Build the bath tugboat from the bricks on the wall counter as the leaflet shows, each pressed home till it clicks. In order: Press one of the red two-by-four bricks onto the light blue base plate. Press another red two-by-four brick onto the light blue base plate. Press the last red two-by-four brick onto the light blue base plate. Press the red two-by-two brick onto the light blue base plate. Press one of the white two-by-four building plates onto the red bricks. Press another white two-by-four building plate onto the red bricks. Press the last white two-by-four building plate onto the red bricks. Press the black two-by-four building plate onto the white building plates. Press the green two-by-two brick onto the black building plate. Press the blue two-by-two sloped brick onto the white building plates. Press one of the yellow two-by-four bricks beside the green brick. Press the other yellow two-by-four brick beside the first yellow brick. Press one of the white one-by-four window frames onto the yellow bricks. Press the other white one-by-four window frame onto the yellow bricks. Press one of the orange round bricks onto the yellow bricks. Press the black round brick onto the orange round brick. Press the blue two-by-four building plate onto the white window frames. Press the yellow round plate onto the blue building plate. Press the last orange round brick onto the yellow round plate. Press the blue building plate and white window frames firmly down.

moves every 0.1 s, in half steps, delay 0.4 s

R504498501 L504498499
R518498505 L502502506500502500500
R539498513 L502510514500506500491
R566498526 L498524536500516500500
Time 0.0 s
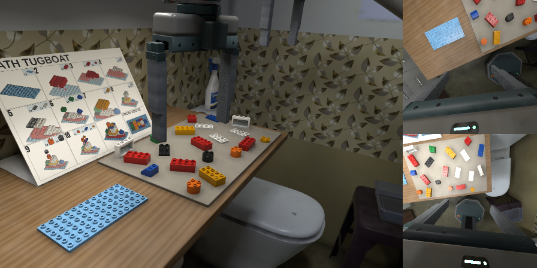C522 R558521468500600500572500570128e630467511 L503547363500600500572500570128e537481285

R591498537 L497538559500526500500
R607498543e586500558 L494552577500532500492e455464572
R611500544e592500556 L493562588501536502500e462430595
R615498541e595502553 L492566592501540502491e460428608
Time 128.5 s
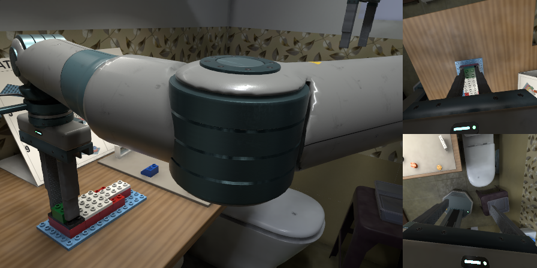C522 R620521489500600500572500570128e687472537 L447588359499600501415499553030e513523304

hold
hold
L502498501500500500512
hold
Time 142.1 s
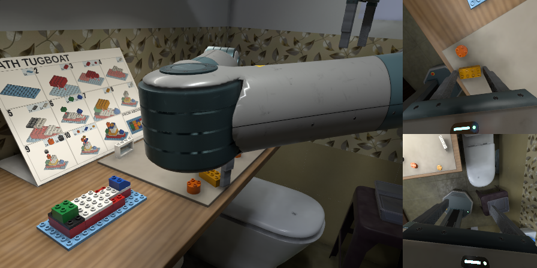C522 R620521489500600500572500570128e687471538 L515594407500600500436500577079e504527323

L502498501500500500490
L502486499500500500490
L502464499500500500490
L489446491500498500500
L468440478500494500500
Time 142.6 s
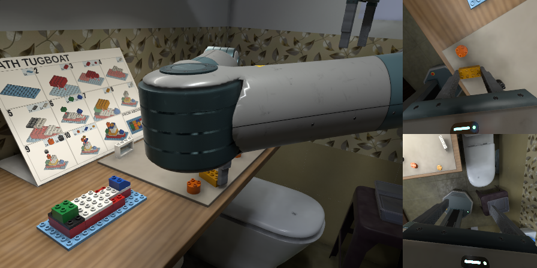C522 R620521489500600500572500570128e687471537 L515594407500600500436500577062e504527323

L442450461500490500500
L421462445500488500500
L405472435500486500500
L400478430501486502500
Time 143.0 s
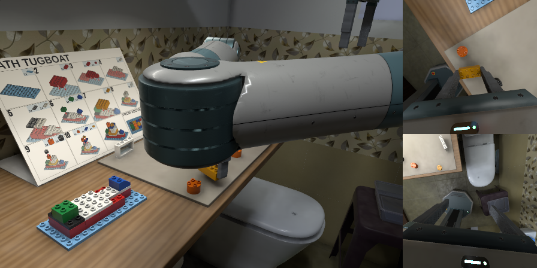C522 R620521489500600500572500570128e687471537 L514588406500600500436500577062e504525322

L397478429499486502500
L397478429499484502500
L398478431499484502500
L398480431499484502500
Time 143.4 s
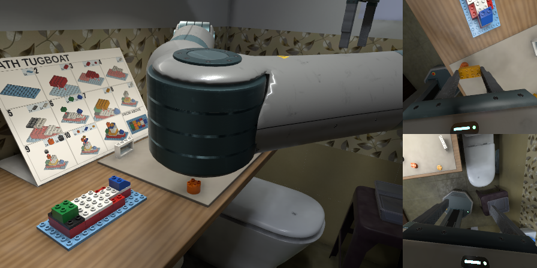C522 R620521489500600500572500570128e687471537 L499582397501600500430500572062e508522314

L398478431499486502500
L398478431499486502500
L400478432499486502500
L405480435499486502500
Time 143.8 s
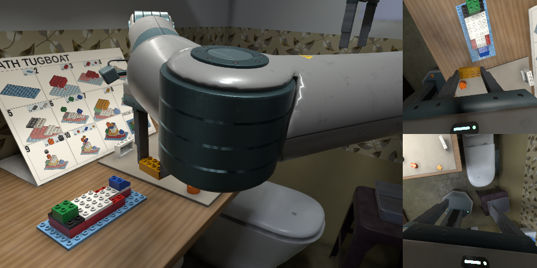C522 R620521489500600500572500570128e687471538 L481579385501600500424500565062e511521306

L418492443499488502500e492494509
L440512460499490502500
L463528476
L484536490
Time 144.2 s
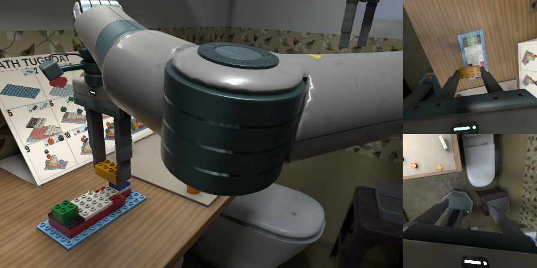C522 R620521489500600500572500570128e687471538 L463575373501600500419501558062e512520304

L497530497
hold
hold
hold
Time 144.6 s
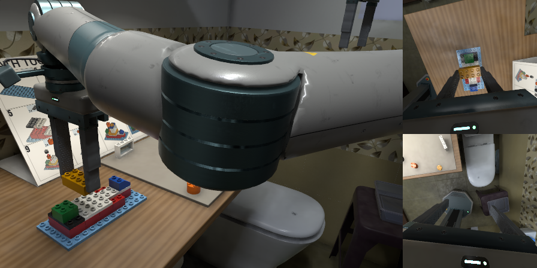C522 R620521489500600500572500570128e687471538 L452578365501600500415501553062e512520305

hold
hold
hold
hold
hold
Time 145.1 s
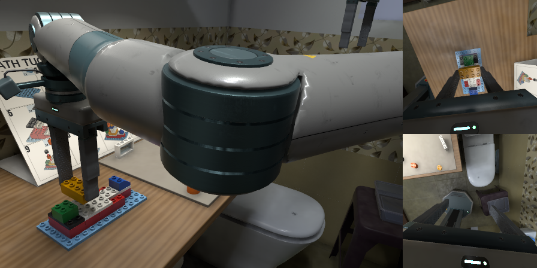C522 R620521489500600500572500570128e687471538 L452581365500600500416500554062e512521305

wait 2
L502498501502500499500
L502502501
L502516501
L504530499
L504528499
L502518499
L502508499
L502506499
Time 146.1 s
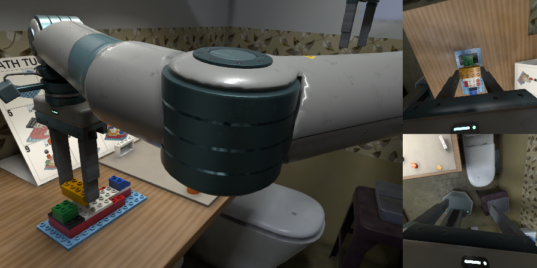C522 R620521489500600500572500570128e687471538 L452583365501600500416500554062e512521305

L502506501
L502506501
L502512499
L502520499
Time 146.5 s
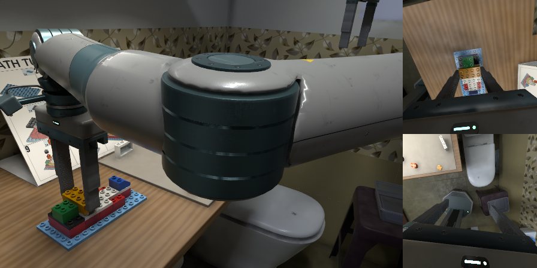C522 R620521489500600500572500570128e687471538 L452587365501600501416500554062e512522305

L502526499
L502532499
L502532499
hold
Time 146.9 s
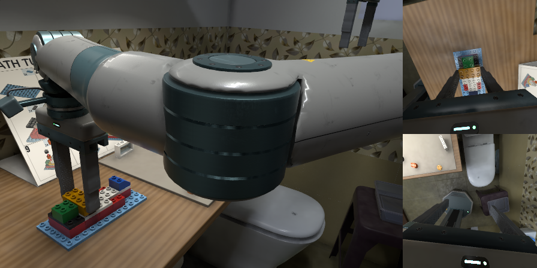C522 R620521489500600500572500570128e687471538 L452588365500600501416500554062e512522305

hold
L504526499
L504514499
L504500499
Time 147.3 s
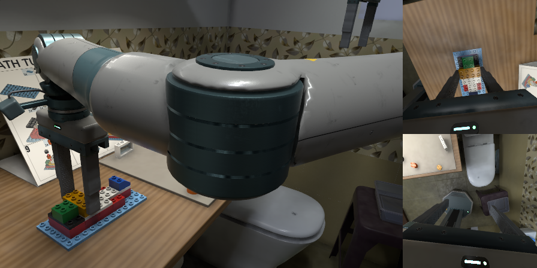C522 R621521489500600500572500570128e687471538 L452588365500600501415499553063e512522305

L504498499
hold
hold
hold
hold
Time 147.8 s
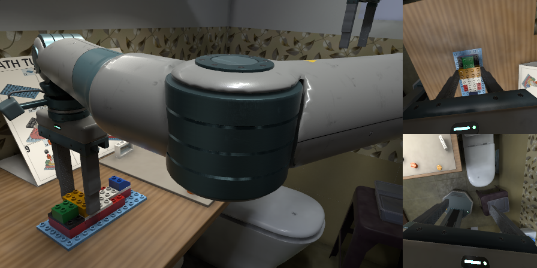C522 R620521489500600500572500570128e687471538 L452588365500600501415499553062e512523305

L504498499502500499512
hold
hold
L502496501
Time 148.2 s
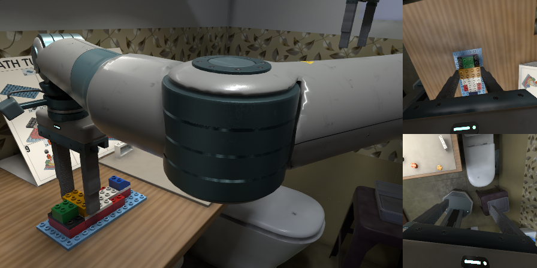C522 R620521489500600500572500570128e687471538 L452588365500600501415499553062e512522305

L502494501
L502476501498500501500
L503458503
L510446518498498501500
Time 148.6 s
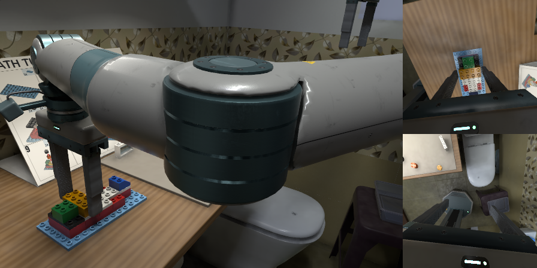C522 R620521489500600500572500570128e687471538 L452589365500600502416499553074e513522304

L518450540498494501500
L531468574498488501500
L539488603498482501500e469500557
L545502622500478500500e465500571
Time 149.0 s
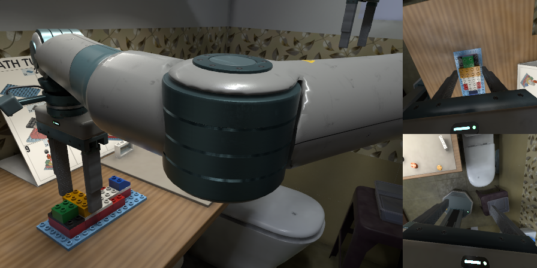C522 R620521489500600500572500570128e687471538 L452586365500600501415500553074e512522305

L547506628500478500500
L549504627500478500500
L550506625500478500500
L551506627502478499500
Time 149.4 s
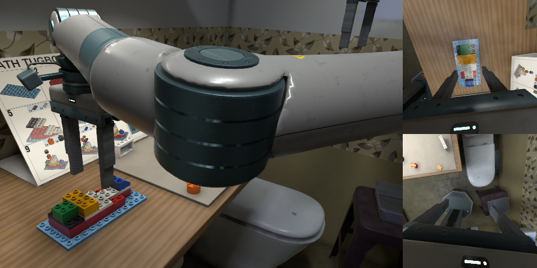C522 R620521489500600500572500570128e687471538 L456580376500600500412500548074e509521310

L549508627502478499503
L547506628502478499500
L547506628500476500500
L549506627500476500500
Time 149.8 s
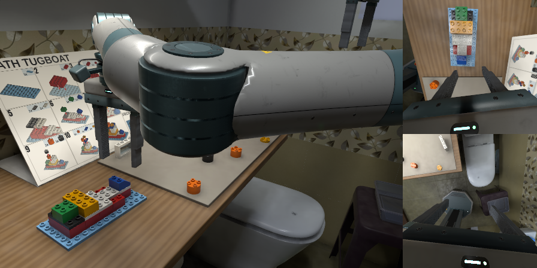C522 R620521489500600500572500570128e687472537 L464581399500600499407500536074e504522324

L549506627500478500500
L548506625502478501500e494500612
L548506625502478501500e500502617
L548506625502478501500e505502622
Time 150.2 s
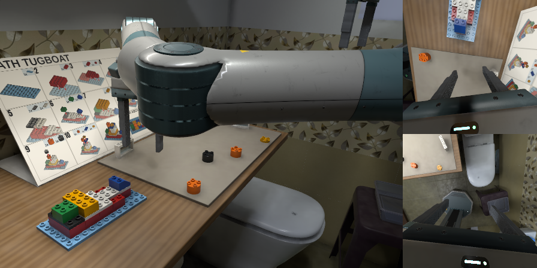C522 R620521489500600500572500570128e687471537 L472583421500600500402500522077e499524341

L551506627500478500500
L548508625500478500500
L547506622501478502503
L541504607502482501500
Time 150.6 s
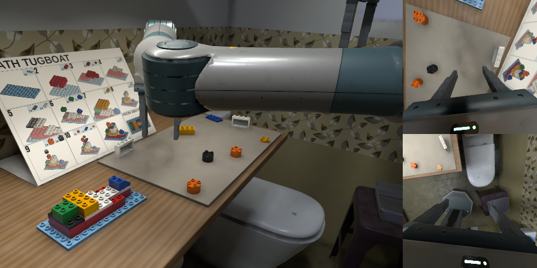C522 R620521489500600500572500570128e687471537 L480584443500600500400500508077e498524360

L535502588502486501500
L523502556502490501500
L513500529
L506500513
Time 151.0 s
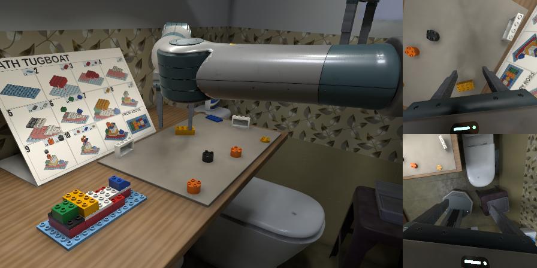C522 R620521489500600500572500570128e687471537 L488586465501600499400501495080e501525382

L505498509500498500500
L505498509500498500500
L505498509
hold
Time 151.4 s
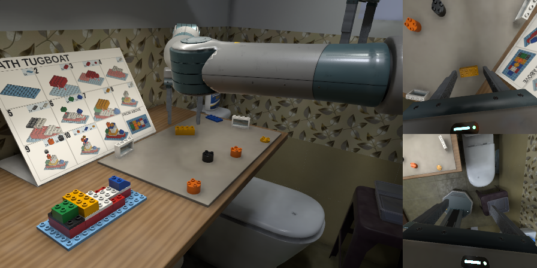C522 R620521490500600500572500570128e687471537 L492587478500600500401500488080e504526393

hold
hold
hold
hold
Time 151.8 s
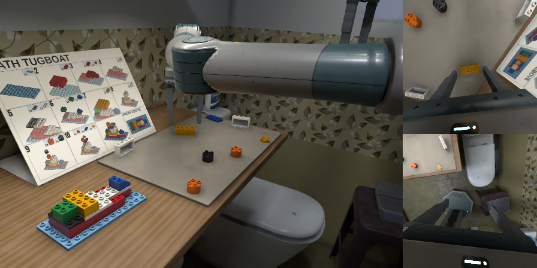C522 R620521489500600500572500570128e687471537 L493587480500600500401500486080e505526395

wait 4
L501500496
hold
hold
hold
L501516498
L503534497
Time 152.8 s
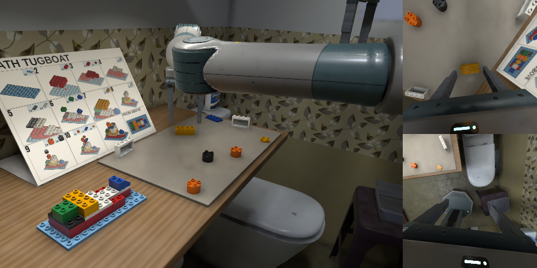C522 R620521489500600500572500570128e687471537 L493587480500600500401500487080e505526396

L503544497
L501538498
L501522498
hold
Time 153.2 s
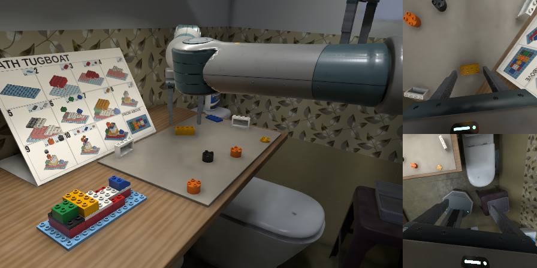C522 R620521489500600500572500570128e687471537 L493588480500600500401500487080e505526395

hold
hold
L502498499500500500460
L500498500500500500460
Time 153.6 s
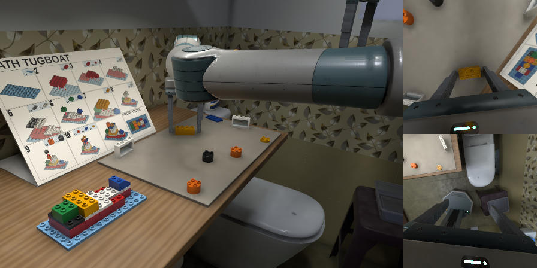C522 R620521489500600500572500570128e687471537 L493595479500600500401500487080e505530395

L502498499500500500460
L501498498500500500490
L501486498500500500490
L501464496500500500490
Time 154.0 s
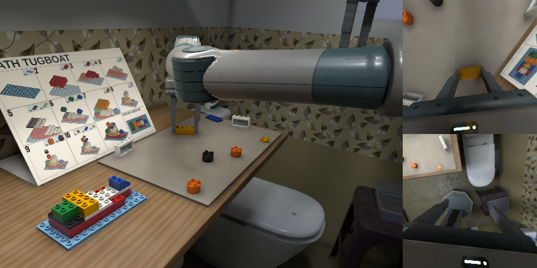C522 R620521489500600500572500570128e687471537 L493595479500600500401500487063e505530395

L495448483500502500500
L487448456500508500500
L478458425500514500500
L468472401500518500500
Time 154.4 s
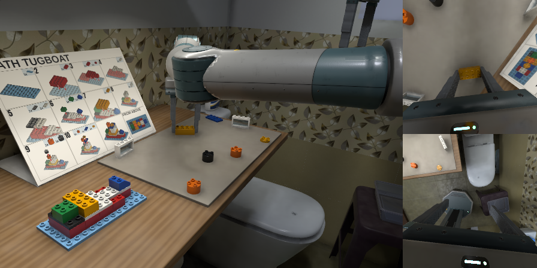C522 R620521489500600500572500570128e687471537 L493594479500600500401500487062e505530395

L464482386500520500500
L461488378499522498500
L461488376499522498500
L461488376499522498500
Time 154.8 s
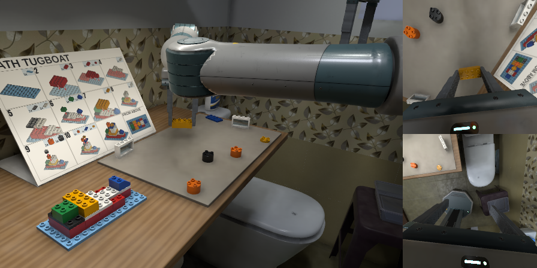C522 R620521490500600500572500570128e687471537 L490586471499600500400499492062e503526389

L461488378500522500500
L461488378500522500500
L461488378498522501500
L459486379498522499500
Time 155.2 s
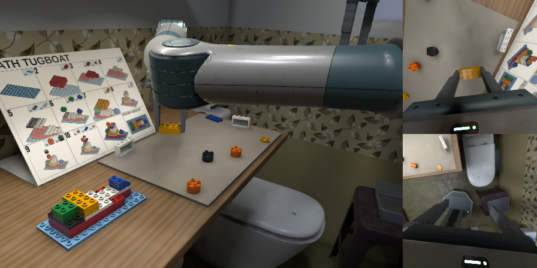C522 R620521489500600500572500570128e687471537 L483584450500600500400500505062e499525369

L461486378498524499500
L461486378500524500500
L461488378500522500500
L461488378500522500500
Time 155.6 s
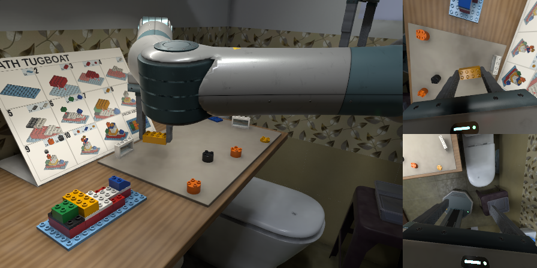C522 R620521489500600500572500570128e687471537 L476582429500600501402499519062e499524349

L462488380498522501500
L462488380498522501500
L462488380498522501500
L462486382500522500500
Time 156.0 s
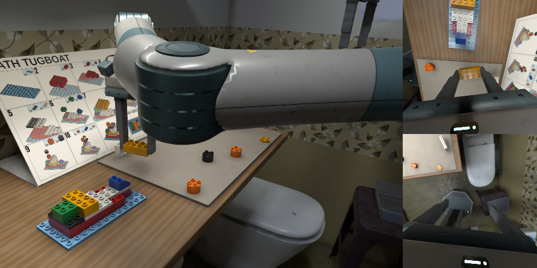C522 R620521489500600500572500570128e687471538 L468580408500600501405500532062e501523332

L466490393500520500500
L474498414500516500500
L483510443498510501500
L493518471
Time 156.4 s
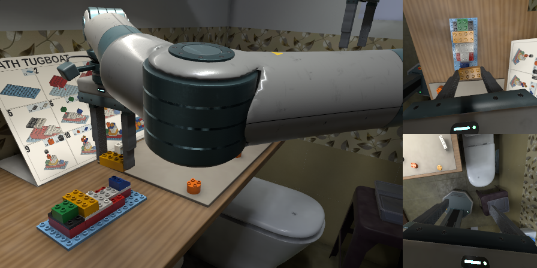C522 R620521489500600500572500570128e687471538 L461578387500600500411500545062e506522317

L499518490
L501512498
hold
hold
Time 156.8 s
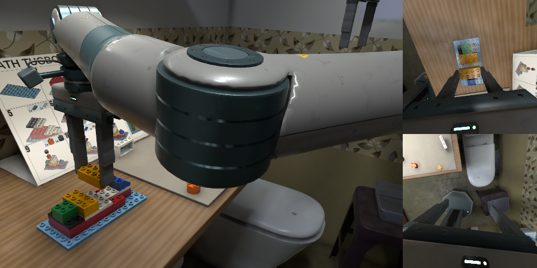C522 R620521489500600500572500570128e687471538 L456579372501600500415500553062e511521308

hold
L504496501
hold
hold
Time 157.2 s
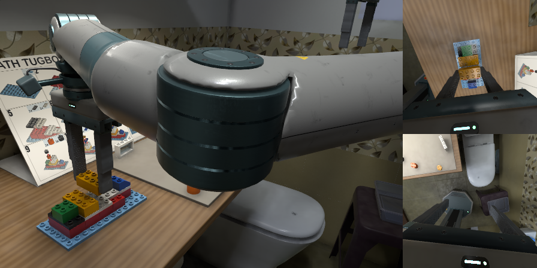C522 R620521489500600500572500570128e687471538 L456581372500600500415500553062e511522307

hold
hold
hold
L502496501
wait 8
L504498499501502502500
L502500499
L502510499
L502518499
L504524499
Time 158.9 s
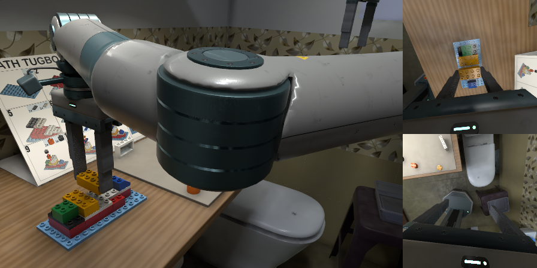C522 R620521489500600500572500570128e687471538 L456581372500600500415500553062e511521307

L502522499
L502516499
L501510498
L504506499
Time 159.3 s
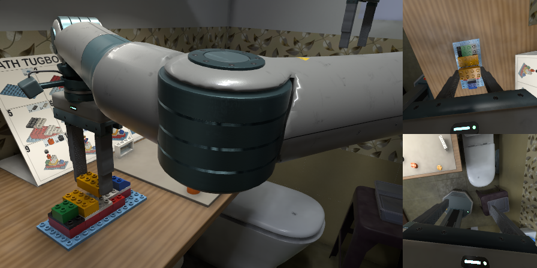C522 R620521489500600500572500570128e687471538 L456583372500600500416500554062e511522307

L504506499
L504506499
L502508499
L502512499
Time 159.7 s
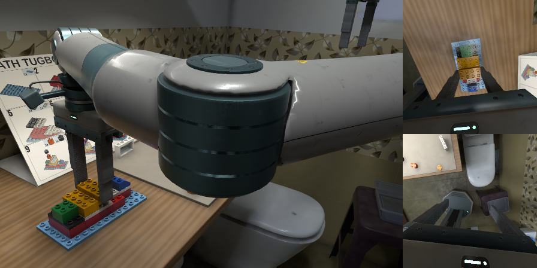C522 R620521489500600500572500570128e687471538 L456587372500600500416500554062e511523307

L502520499
L502526499
L502532499
L502530499
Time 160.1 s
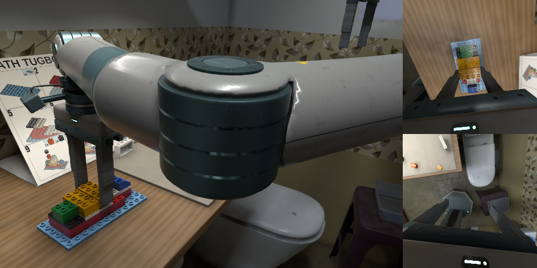C522 R620521489500600500572500570128e687471538 L456588372500600500416499554062e511523306

hold
hold
L502526499
L502512499
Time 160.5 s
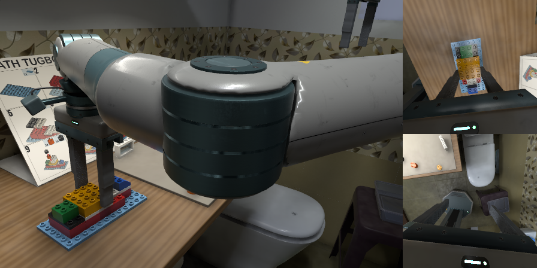C522 R620521489500600500572500570128e687471538 L456589372499600500416499554063e511523307

L502500499
L502498499
hold
hold
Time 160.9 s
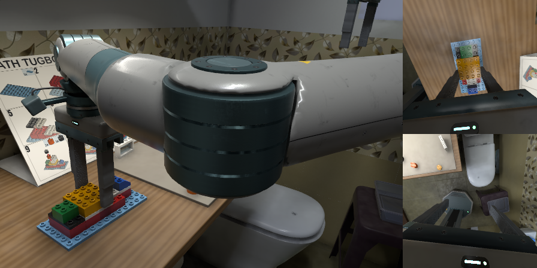C522 R620521489500600500572500570128e687471538 L456589372499600500416499554063e511523307

hold
hold
L504498499500500500512
hold
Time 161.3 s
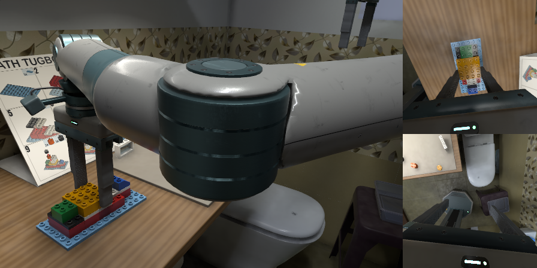C522 R620521489500600500572500570128e687471538 L456589372499600500416499554063e511523307

L504492499
L504474501
L506456505499500498500
L514448519499498498500e489484514
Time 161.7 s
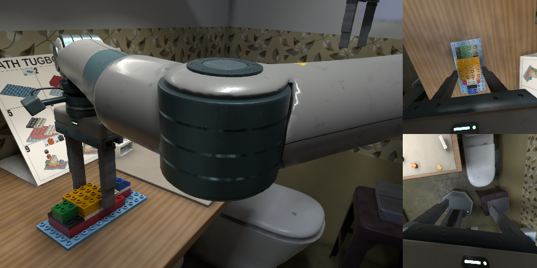C522 R620521489500600500572500570128e687471538 L456589372499600500416499554074e511523306

L528454538
L547470565500496500500
L563486590500494500500
L571496604500492500500
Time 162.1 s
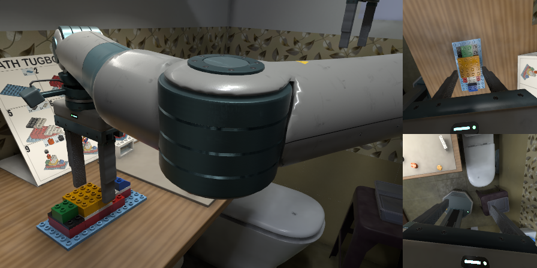C522 R620521489500600500572500570128e687471538 L456585372500600500416500554075e511523306

L575500609500492500500
L575500611500492500500
L577500610502492499500
L577500609502492499500
